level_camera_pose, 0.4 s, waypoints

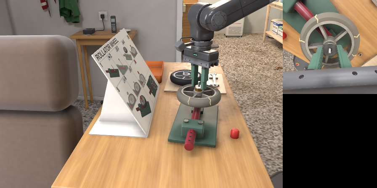R 183 337 826, 0 100 0, -58 0 81, 30. Camera 457, -1 41 91, 100 4 0
R546584457500600500442500581030

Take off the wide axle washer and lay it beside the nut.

R545576459500600500444500583000
